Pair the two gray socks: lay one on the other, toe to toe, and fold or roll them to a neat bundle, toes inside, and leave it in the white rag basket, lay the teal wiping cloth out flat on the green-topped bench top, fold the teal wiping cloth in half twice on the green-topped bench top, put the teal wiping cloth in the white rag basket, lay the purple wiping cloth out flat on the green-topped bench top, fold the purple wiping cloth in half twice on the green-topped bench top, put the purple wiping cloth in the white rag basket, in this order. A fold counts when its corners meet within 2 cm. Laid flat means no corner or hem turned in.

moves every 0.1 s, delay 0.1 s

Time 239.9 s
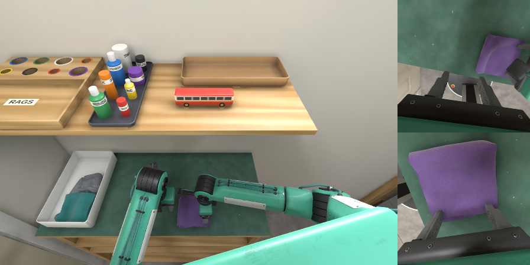C549 R507714327501600500500500600087e593640300 L466683318500600500600500503060e442660233

R512467502500502503490
R520464504500503505500
R526465507500504508488
R529467508500505509500
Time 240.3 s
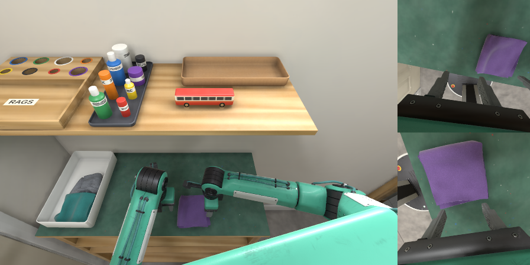C549 R513702328496600500503500600074e603635300 L466683318500600500600500503060e443660233

R528471507500505508500
R520479505500504506500
R512487503500503504500
R505493501
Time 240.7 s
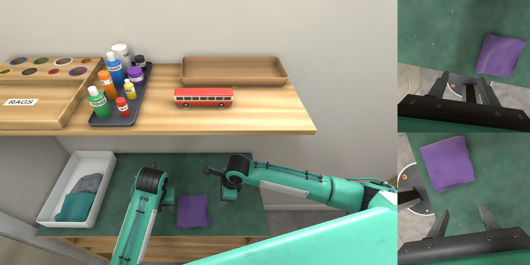C549 R524689331484599501510500600062e618626297 L466683318500600500600500503060e442660233

hold
hold
R500500498
hold
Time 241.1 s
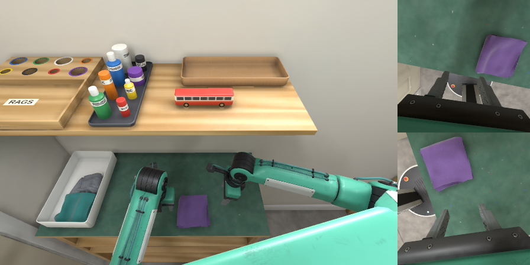C549 R525688332483598501511500599062e620625296 L466683318500600500600500503060e442660233

hold
L501500500
L508504506501501499500e496500508
L520510514503504498500e485499517
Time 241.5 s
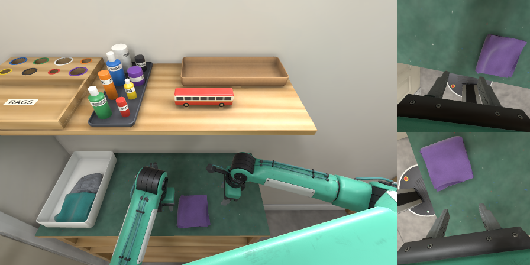C549 R525688332483598501511500599062e620625296 L466683318500600500600500503060e442660233

L529518517503505497500e473496526
L530525515501504496500e467493531
L523529509499503497500e467492530
L513527503498501498500e472492525
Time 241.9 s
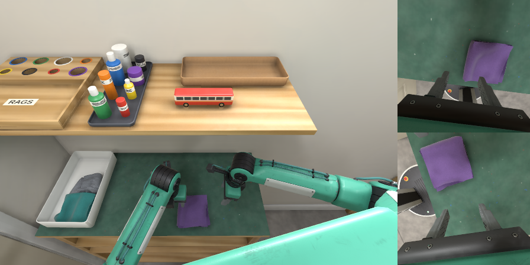C549 R525688332483598501511500599062e620625296 L478691325503600502600497496060e432658243

L506519500e481493516
L501508499e491496507
L500502498500499499500e497499503
hold
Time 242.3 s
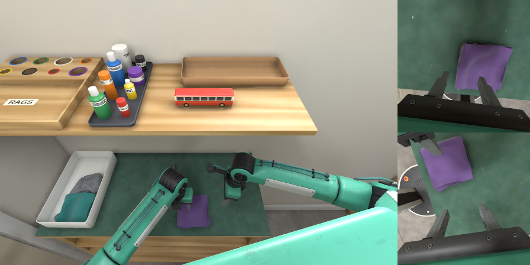C549 R525688331483598501511500599062e620625295 L482699326504600500600496496060e424656250

L499499499
hold
hold
L499505499
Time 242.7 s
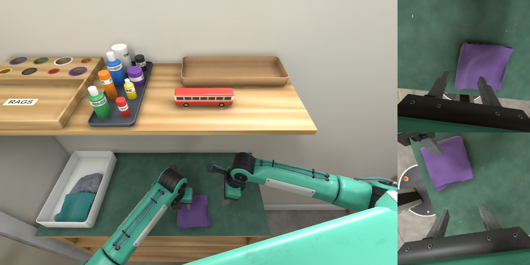C549 R525688331483598501511500599062e620625296 L481699326505600500600495496060e424656251

L499512499
L499519499500501500500
L499524499
L499524499
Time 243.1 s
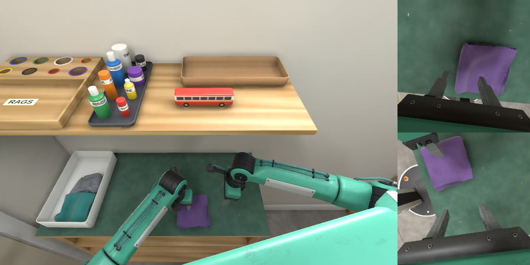C549 R525688331483598501511500599062e620625296 L481705326505600500600495496060e424656250

L500520498
L500514498
L499508498
L499503499
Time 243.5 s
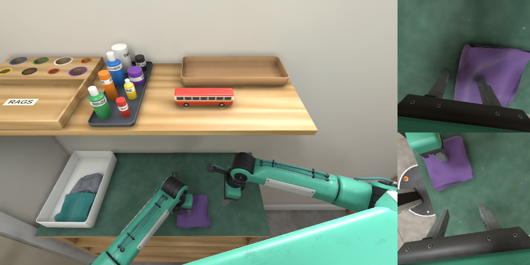C549 R525688331483598501511500599062e620625296 L481714326505600500600495496060e425656249

hold
hold
hold
L499502499500500500500
L499502499500500499500
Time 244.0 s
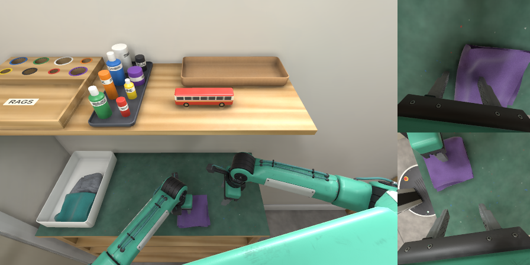C549 R525688332483598501511500599062e620625296 L482714326505600500600495496060e425656249

L499503499
hold
L501503499500500499500
L503502498
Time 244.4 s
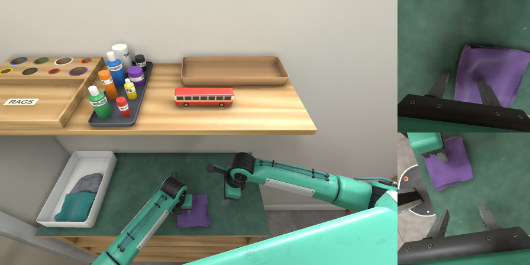C549 R525688332483598501511500599062e620625296 L481714326506600500600494496060e425656249

L506502498500500498488
L509502498500500497500
L510502498500500496479
L510501498500500495500
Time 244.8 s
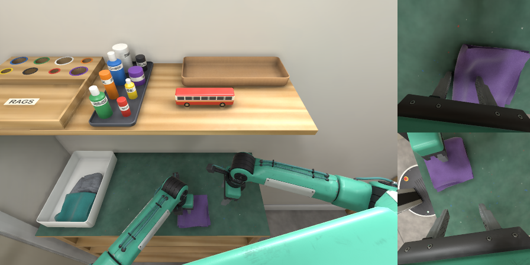C549 R526688332483598501511500599062e621625296 L484714326507600499600493496040e426657249

L509501498500500495490
L510501498500500494490
L509501498500500495490
L508501498500500497490
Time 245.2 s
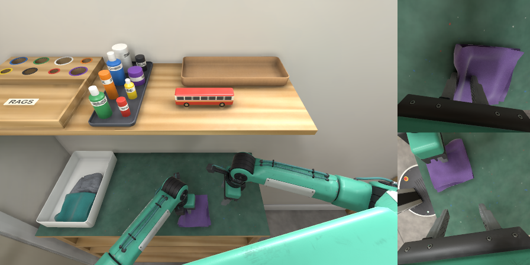C549 R526688332483598501511500599062e621625296 L486714326513599499599487496028e427657248

L507502499500500498490
L504501499500500498491
L502501499500501499491
L500502499500500500495
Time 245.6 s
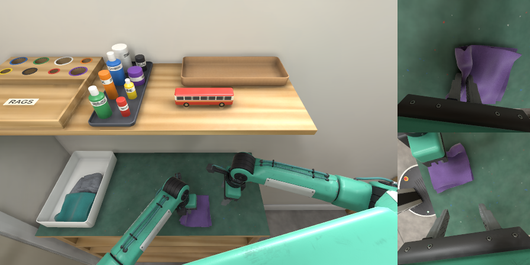C549 R525688332483598501511500599062e620625296 L488714326515599499599485496011e428657248

L500502499500500499495
hold
L499503499500500500500
L499502499
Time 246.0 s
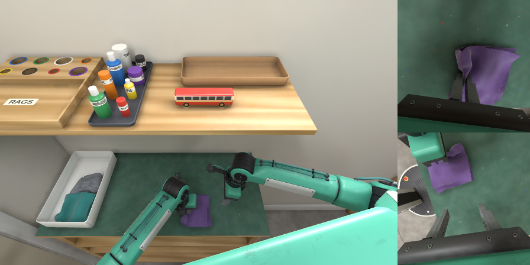C549 R525688332483598501511500599062e620625296 L489714326516599499599484496006e428657248

hold
L499503499
hold
hold
hold
L499502499
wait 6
L499503498
hold
hold
L499502499
hold
hold
L499503498
hold
L499502499
hold
hold
hold
L499503498
hold
hold
L499502499
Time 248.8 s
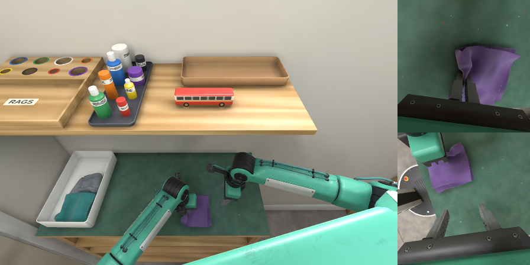C549 R525688332483598501511500599062e620625296 L489714326516599499599484496006e428657248

hold
L499503498
hold
hold
hold
hold
hold
L499502499
hold
L499503498
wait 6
L500496499500500502500
L502489499500500505500
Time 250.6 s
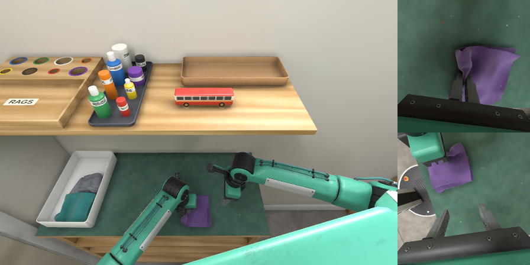C549 R525688332483598501511500599062e620625296 L489714326515599499599485496006e428657248

L504478499500500507500
L504466499501500508500
L502458499501500506500
L498454500500499502500
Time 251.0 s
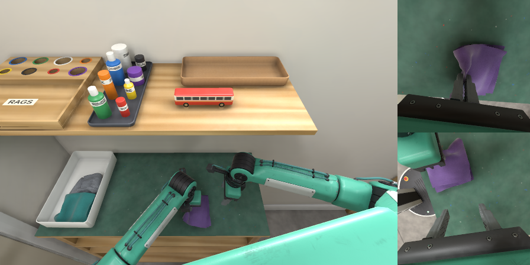C549 R525688331483598501511500599062e620625296 L490702325505600500600495495005e430656251

L491451500499499496500
L484451500499499493500
R499499499 L474455500500499492500
L466461500500499493500
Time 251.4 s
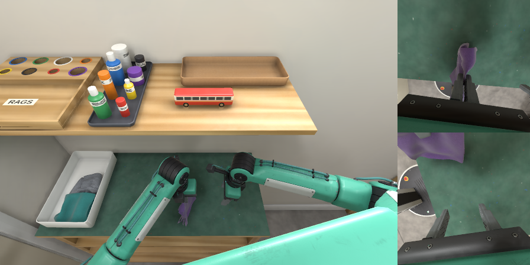C549 R525688331483598501511501599062e620625296 L485681326511599500599489497005e428655253

L457467501499499494500e460491505
L450471502499499494500e436481512
L445475502500499495500e423472511
L443479502500500496500e421464507
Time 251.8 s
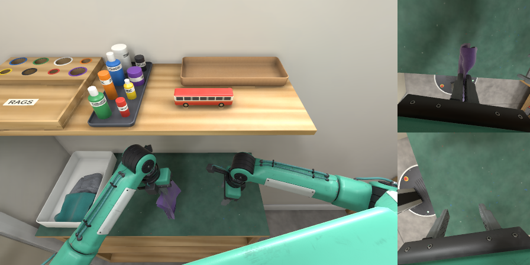C549 R525688332483598501511500599062e620625296 L466667327520598500598480498005e410651255

L441486501499500497500e432465498
L438492501e450474487
L437496502500500499500
L437498502
